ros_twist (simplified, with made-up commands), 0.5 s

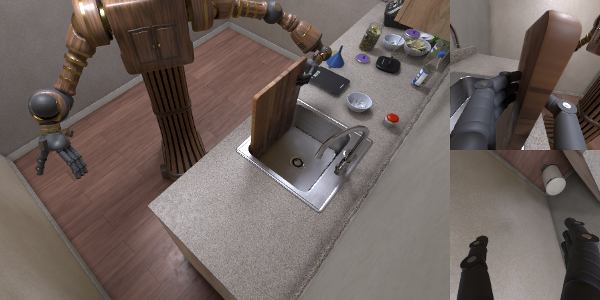R 598 -427 314, 56 -18 -81, 31 95 0, 126, tips 0 -75 145, 23 74 147, 0 74 147, -23 74 147. L 325 628 244, 46 -88 -8, -88 -47 11, 16, tips 0 17 145, 23 -13 145, 0 -17 146, -23 -20 148. Camera 1184 12 1098, -53 15 -83, 29 96 -1

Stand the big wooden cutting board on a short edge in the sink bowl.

right_twist: {linear: {x: 0.000, y: 0.000, z: 0.000}, angular: {x: 0.00, y: 0.00, z: 0.00}}
right_gripper: {position: 0.126}
right_thumb: {thumb_x: 0.000, thumb_y: 0.000, thumb_z: 0.000}
right_index: {index_x: 0.000, index_y: 0.000, index_z: 0.000}
right_middle: {middle_x: 0.000, middle_y: 0.000, middle_z: 0.000}
right_ring: {ring_x: 0.000, ring_y: 0.000, ring_z: 0.000}
left_twist: {linear: {x: -0.006, y: 0.004, z: 0.004}, angular: {x: 0.01, y: -0.03, z: -0.01}}
left_gripper: {position: 0.002}
left_thumb: {thumb_x: 0.000, thumb_y: 0.000, thumb_z: 0.000}
left_index: {index_x: 0.000, index_y: 0.002, index_z: -0.001}
left_middle: {middle_x: 0.000, middle_y: 0.000, middle_z: 0.000}
left_ring: {ring_x: 0.000, ring_y: 0.000, ring_z: 0.000}
